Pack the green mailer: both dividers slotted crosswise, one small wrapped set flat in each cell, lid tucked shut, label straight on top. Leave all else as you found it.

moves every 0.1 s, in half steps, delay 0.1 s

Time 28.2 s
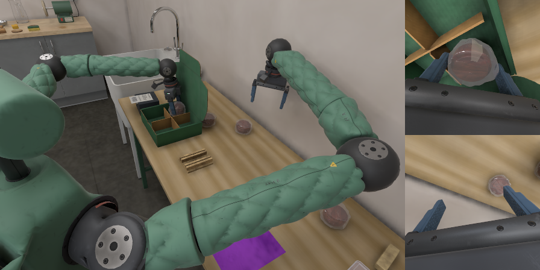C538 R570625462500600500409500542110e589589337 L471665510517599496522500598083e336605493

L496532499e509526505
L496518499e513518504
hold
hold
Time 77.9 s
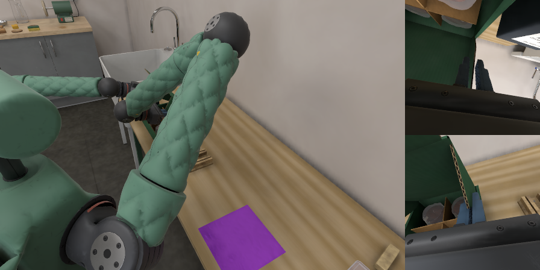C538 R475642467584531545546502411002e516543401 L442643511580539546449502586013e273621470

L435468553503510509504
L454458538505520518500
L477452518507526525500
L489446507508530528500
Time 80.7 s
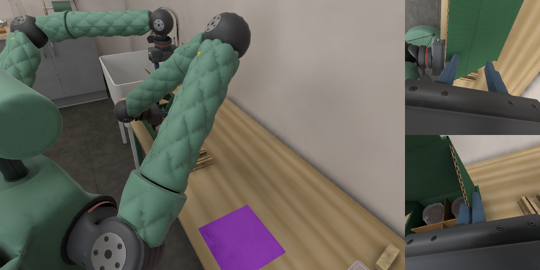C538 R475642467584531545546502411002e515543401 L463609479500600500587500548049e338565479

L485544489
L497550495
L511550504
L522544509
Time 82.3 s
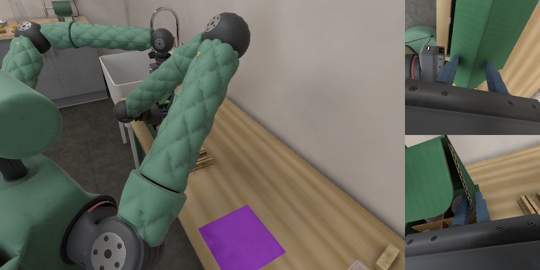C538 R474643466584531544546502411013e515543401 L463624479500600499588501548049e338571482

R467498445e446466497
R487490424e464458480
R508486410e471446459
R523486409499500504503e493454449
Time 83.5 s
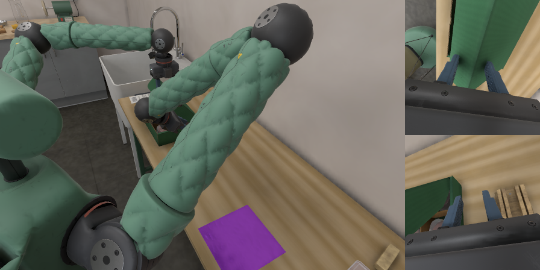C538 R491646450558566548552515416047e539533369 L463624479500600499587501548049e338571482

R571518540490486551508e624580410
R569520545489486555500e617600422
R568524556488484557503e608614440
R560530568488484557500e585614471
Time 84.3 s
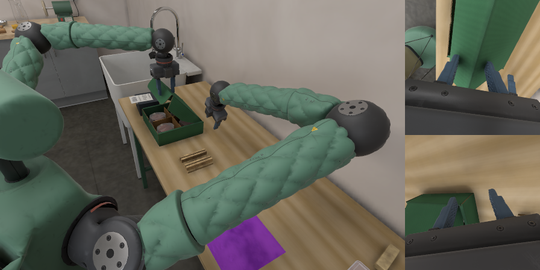C538 R515658476486591539546541421059e580571346 L464624479500600499587501548049e337571482

R471540589496492526500e490566598
R446534583497496516500e473540605
R431526570e461522601
R433518546e463510581
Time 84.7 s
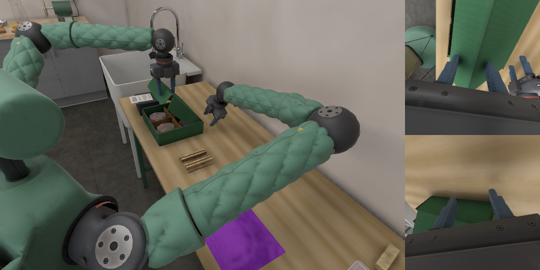C538 R510667494469589534542545422059e579584362 L464624479500600499587501548049e337571482

R444508516e473502552
R455502496
R461500485
R475498486 L493508496504500493500
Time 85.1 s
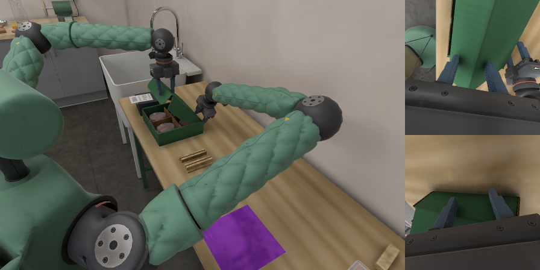C538 R499669498469589534543545422059e574583372 L464624479500600499587501548049e338571482

R486496491 L484522491509500484500
L475532488514500477500
L473536487514500475500
L475536488512500475500e442534502
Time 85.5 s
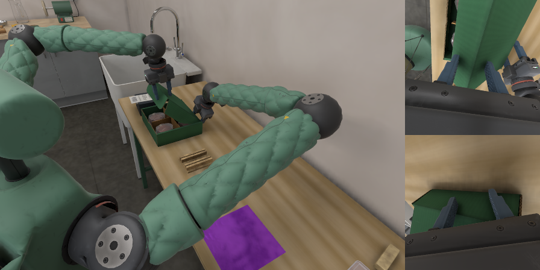C538 R497669497470589535543545422059e573581372 L460629477511599506587487548049e330574482

L476538488512500476500
L478540489514500475500
L480540489514500475497
L482540490512500476496
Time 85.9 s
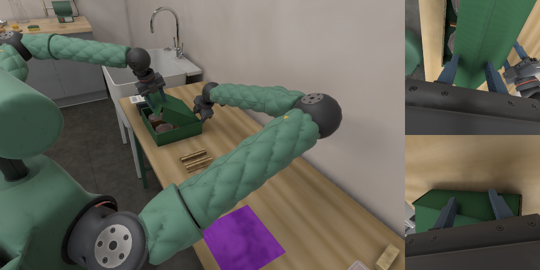C538 R497669497470589535543545422059e573581372 L455637474528595515583468546049e317580482

L484542491512500476508
L486542491514500477500e458542499
L488542492514500475500e461544498
L490542493514500477500e464548501
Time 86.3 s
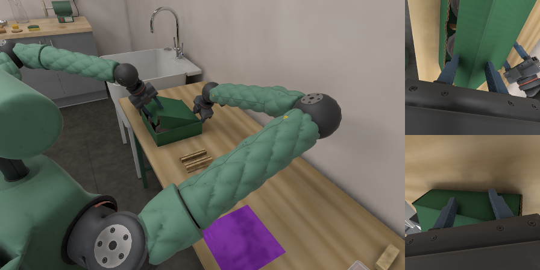C538 R497669497470589535543545422059e573581372 L452646473543587524576451542049e306588481

L492540493511500478521e470550503
L488532492502500494500
L482518490491500514500
L487514489489500522497
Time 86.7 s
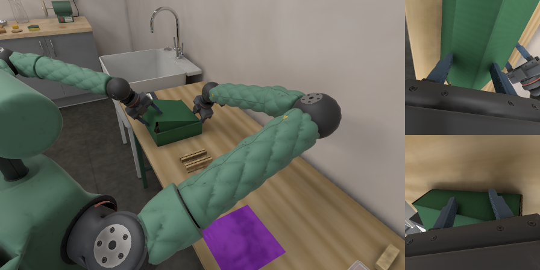C538 R496669497470589535543545422059e573581372 L449654471550582527572443540070e299595480

L492522491489500520500
L494528494490500518500
L496528494491500516500
L495528496493500515500
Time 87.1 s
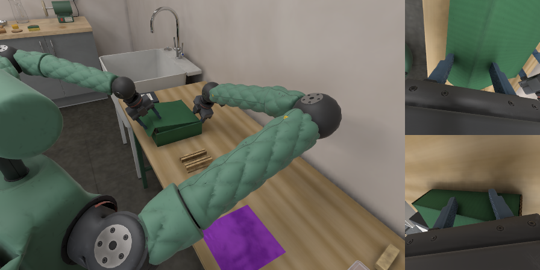C538 R496669497469589535543545422059e573581372 L447659470538590521579456544068e303593481

L495530496493500515500e528502511
L497522497494500511500
hold
hold
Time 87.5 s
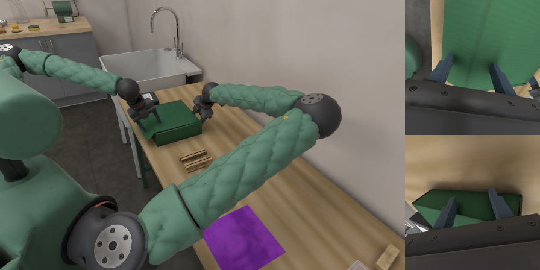C538 R496669496469589535543545422059e573581372 L447662470532593517582464545068e307592483

L503490499
L504470499
L508452501499500504500
L506442500e511476497
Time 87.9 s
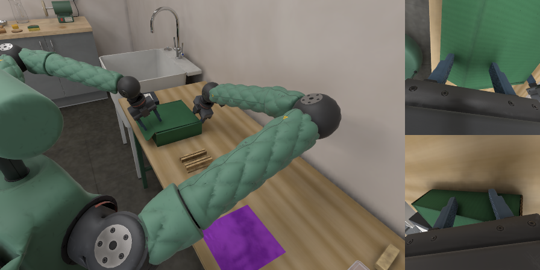C538 R496670497469589534543545422059e573582372 L447659470531594517582465545067e307592483

L506444500e509476497
L506450502e505482497
L504470501500500500503
L500490500
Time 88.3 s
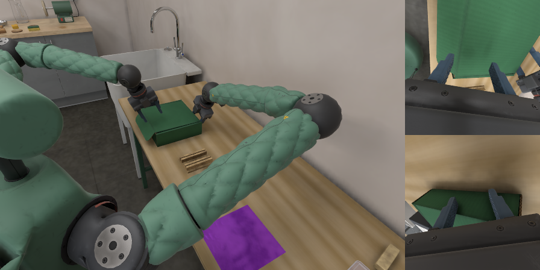C538 R496669496469589535543545422059e573581372 L449649471530594517582466545067e308586481

hold
hold
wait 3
L501498498
L503498497
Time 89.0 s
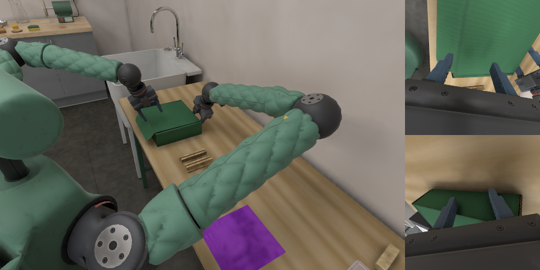C538 R496669496469589535543545422059e573582372 L449648471530594516582466545070e308586481

hold
hold
hold
L483508501506500489530
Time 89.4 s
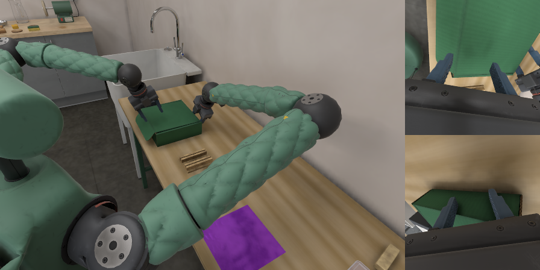C538 R496669497469589535543545422059e573582372 L449649471530594516582466545070e309585481

L465518504511500478500
L444528503516502469500
L440534504520502464500
L452536506520500464500
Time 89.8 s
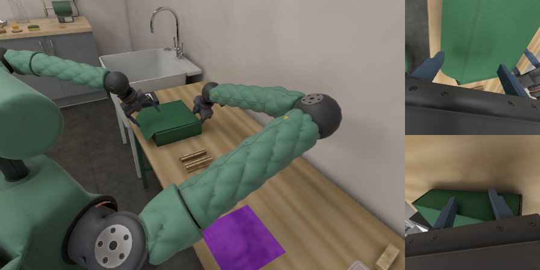C538 R496669497469589535543545422059e573582372 L441653471545586524576449541100e296593478

L472534508516500469500
L498530508512502476500e472548489
L516528509509502486500
L526524510504500493500
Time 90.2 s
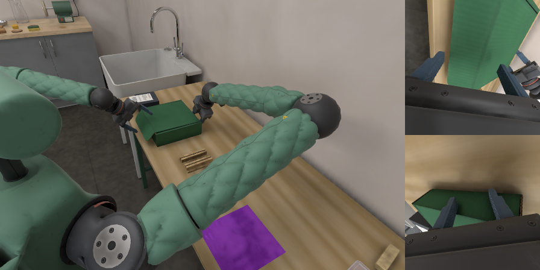C538 R496669496469589535543545422059e573582372 L437661473562572532563430534100e280607473

L524516510
L519498506
L513480504
L508464502
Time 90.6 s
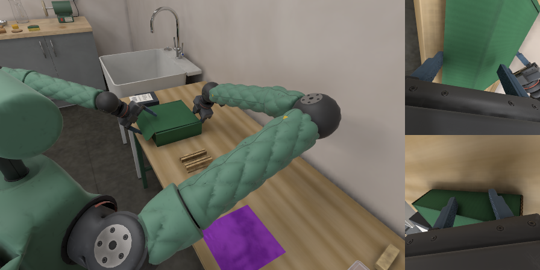C538 R496669497469589534543545422059e573582372 L441663476563571533562429533100e283609475

L506456500
L508452501
L510452503
L511454504e514474502
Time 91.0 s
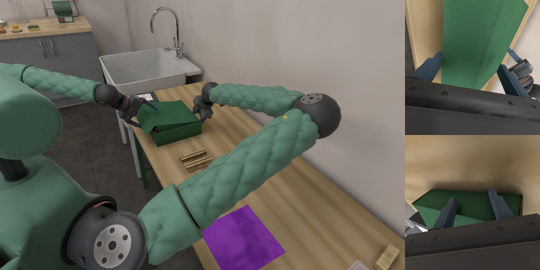C538 R496669497469589534543545422059e573582372 L443654477563571533562429533100e284605475

L511454504
L513452504
L515454505
L517456506
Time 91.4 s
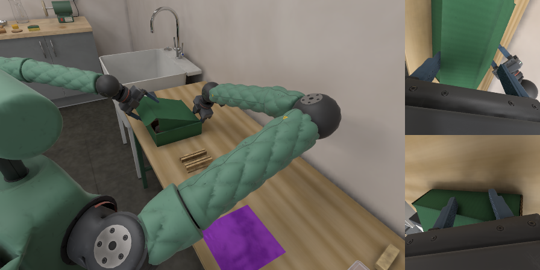C538 R496669497469589534543545422059e573582372 L445645478562571533562429533100e286600475

L515460505
L510474503
hold
hold
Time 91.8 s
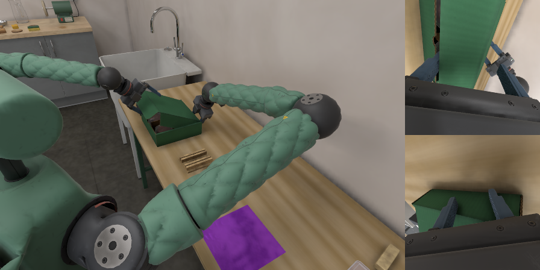C538 R496669497469589534543545422059e573582372 L447639479562571533562429533100e288596475

hold
L503508497493500515500
L505516497484500531504e551466518
L507520498480500538500e567460521
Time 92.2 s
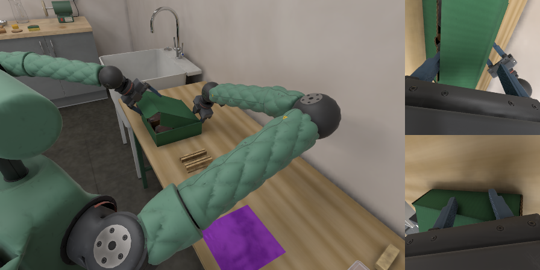C538 R496669497469589534543545422059e573582372 L448640479558576531567435536100e290595476

L506522500483500534507e565470521
L511524504487500527500
L517524507490500518500
L520522509494500511500
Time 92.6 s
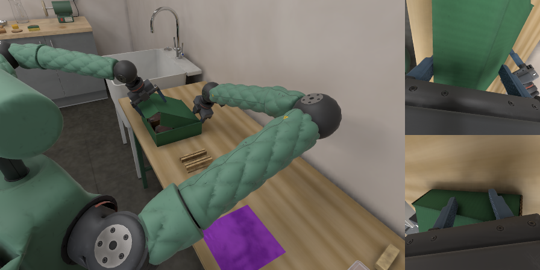C538 R496669497469589534543545422059e573582372 L450646480539590521579456542108e302588479

L524520512
L527516513
R497498497500498500500 L531518514501500498500
L534516517501500498500
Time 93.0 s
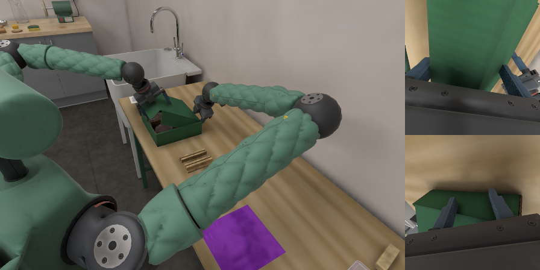C538 R497669497470589535542545421059e573581372 L454649483538590520580457542109e308588482

L534514517500500500500
L522508509499500502500
hold
hold
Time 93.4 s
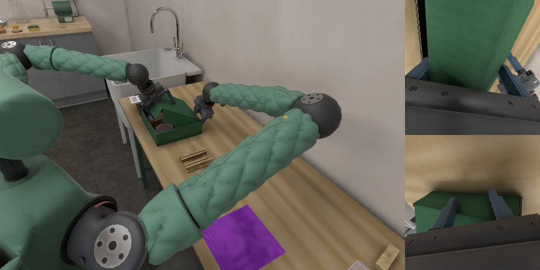C538 R497669497470589535542545421059e573581372 L459650485540589521579455542108e312590484

L499500497
L491490495e503494499
L486484491
L481478488
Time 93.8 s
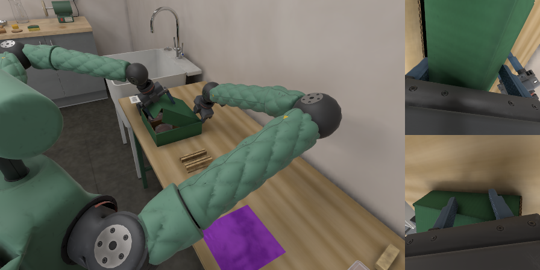C538 R497669497470589535542545421060e573581372 L458649485539590521579456542108e311589483

L476474484
L474472483
L473472485
L475472486
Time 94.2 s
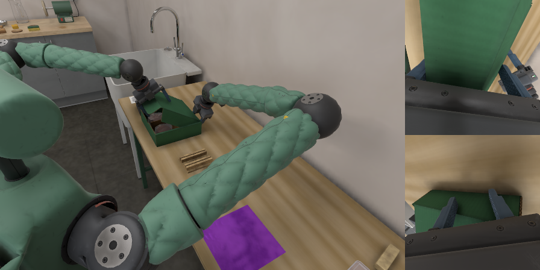C538 R496669497469589534543545422059e573581372 L453645482539590521579456542107e307587481

L477466486
L481460488
L483458488e489486490
L485462489
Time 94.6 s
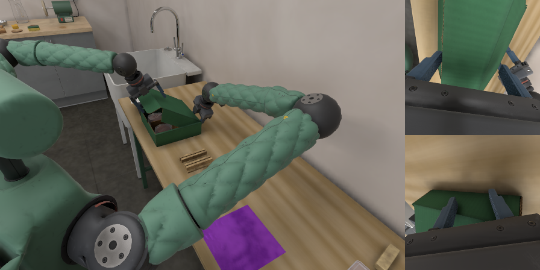C538 R496669497469589534543545422059e573582372 L448638480539590520579456542107e302586479

L490474493
hold
hold
hold
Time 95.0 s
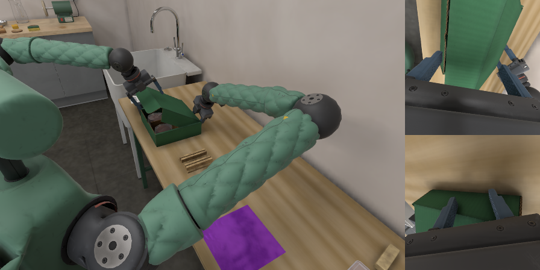C538 R496669497469589534543545422059e573582372 L447634479539590520579456542107e300583477

L494482494
L488468492499500502500
L490468493495500509500
L497480495491500516500
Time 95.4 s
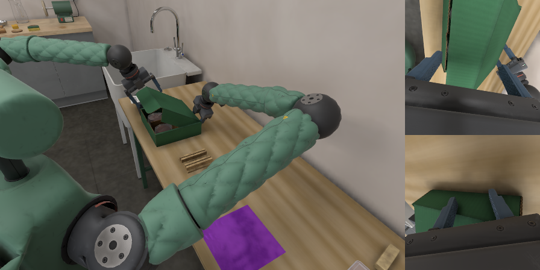C538 R496669497469589534543545422059e573582372 L445630478538590520580457542107e299582476

L506490500489500522500
L510498501489502522500
L506500500493502515500
hold
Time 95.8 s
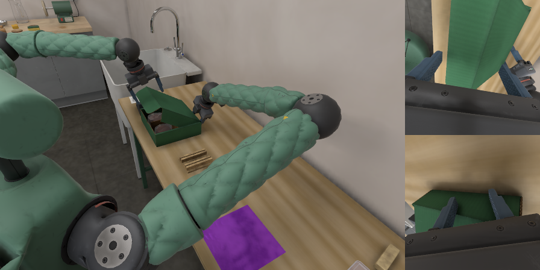C538 R496670497469589534543545422059e573582372 L446629478524596512585473545107e306579477

L499496497
L499496497500500500493
hold
R501498498
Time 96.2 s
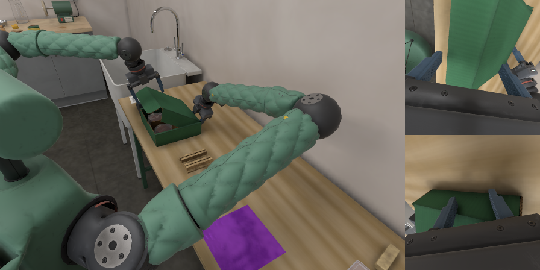C538 R496669496469589534543545422059e573582372 L446629478523597512586474545107e307578478

L501498498500500500493
L501496498
L501496498500500500493
hold
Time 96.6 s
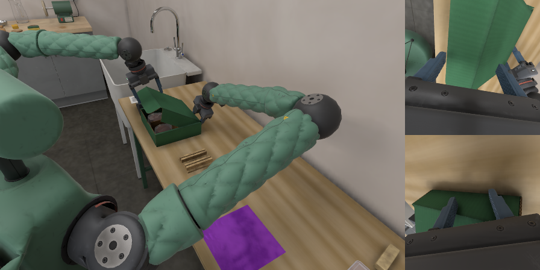C538 R496669496469589534543545422059e573582372 L446629478523597512586474545088e308578478

L499498497500500500493
hold
L499496497501500498493
Le508498502
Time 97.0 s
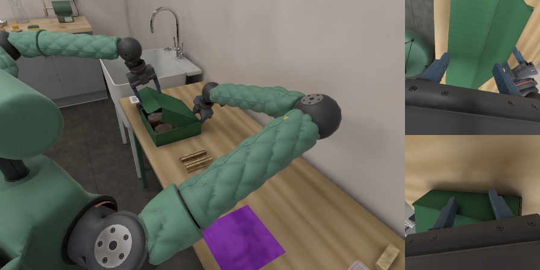C538 R496669496469589534543545422059e573582372 L446629478523597511586474545074e308578478

L501498498502500501493
L501498498
hold
L501500498
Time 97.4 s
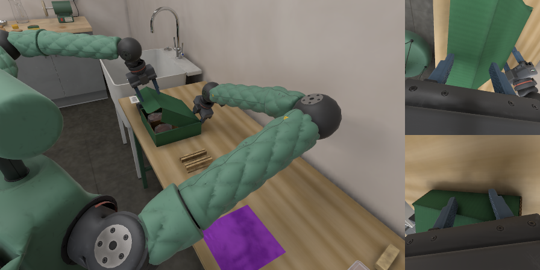C538 R496669496469589534543545422059e573582372 L446629478523597512586474544067e308578478

L506510502
L511522504
L517528507
L518526508e525508512
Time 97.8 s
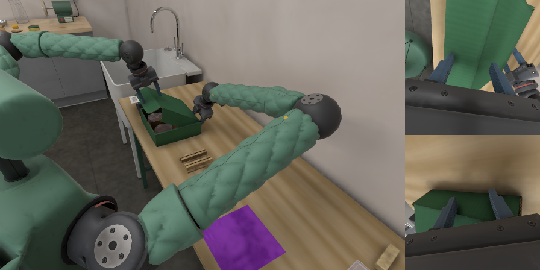C538 R496669496469589534543545422059e573582372 L448632479523597512586474544067e309579479

L522524509
L524522510501498498500
L518522508502500494500
L511524504506500489500
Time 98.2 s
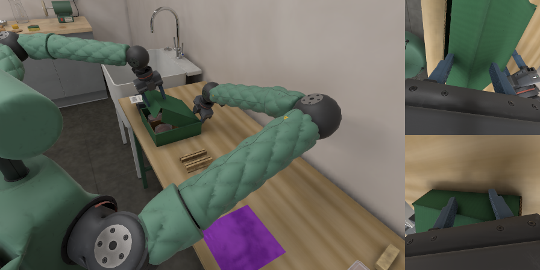C538 R496669496469589534543545422059e573582372 L452638482523596512585474545067e313580480

L501526498509500484500
L492528493511500480500
L490528493511500480500
L492526493508500482500
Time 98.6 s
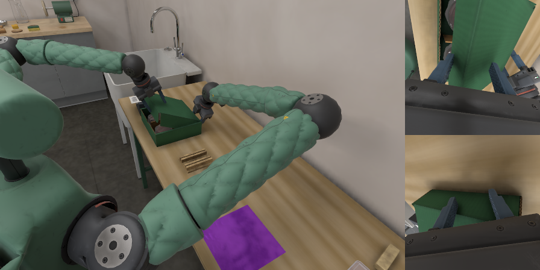C538 R496669497469589534543545422059e573582372 L452644482534592518582462543067e309584481

L495516496
hold
hold
hold
L501506498500500500500e507504504
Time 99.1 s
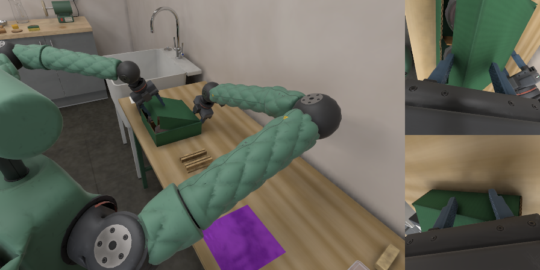C538 R496669497469589534543545422059e573582372 L451647481539590520580456542067e304589481

L497516497499500504500e513504506
L497522497498500506500e517506507
L497522497498500508500
L495520496496500507500
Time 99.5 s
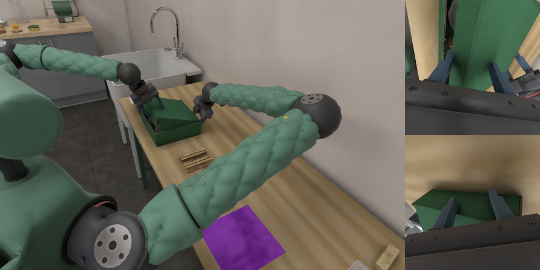C538 R496669497469589534543545422059e573582372 L450650481537591519581459542067e305588481

L496520494496500507497
L497514497498500506500
hold
L501498498499500502500
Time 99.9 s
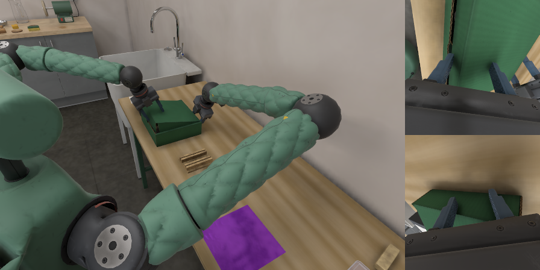C538 R496669497469589534543545422059e573582372 L449654480533593517582463543067e306589482

L501498498
hold
hold
L486504491499500502522
L475510486
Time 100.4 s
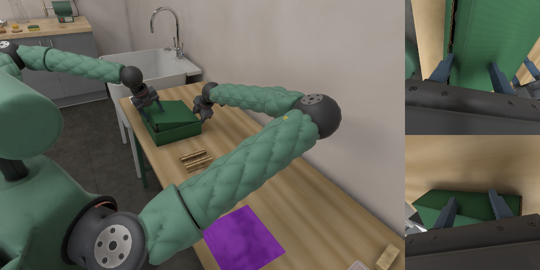C538 R496669497469589534543545422059e573582372 L449654480533593517582463543066e307589482

L477518486
L485524489499500502500
L492526493
L494528494e506512506
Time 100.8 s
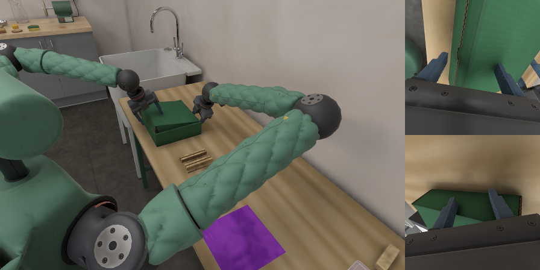C538 R496669496469589534543545422059e573582372 L445658478532593517583464543089e303592481

L492528493499500502500
L492524493
L493516496
L497504497499500502500
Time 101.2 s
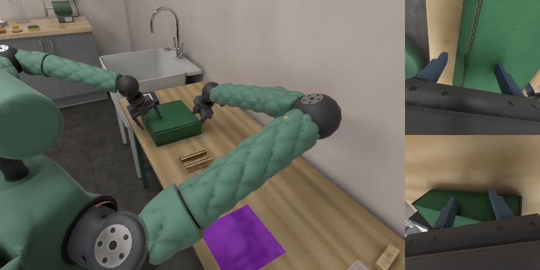C538 R496669496469589534543545422059e573582372 L444664477531594516583465544089e303593481

hold
hold
R508476502 L494472494
R515452507500500500510 L488444492
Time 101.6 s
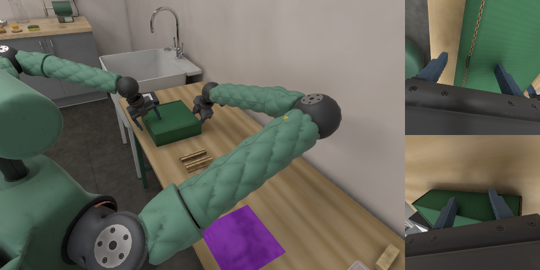C538 R496669497469589534543545422059e573582372 L443664477531594516583465544088e303594481

R517424506 L478414491501500498500e475474481
R512410502500500500522 L470406497502500494500e460478474
R504402499 L452426525507502483500e423510465
R498402499500500500512 L437466551513502473493e392552457
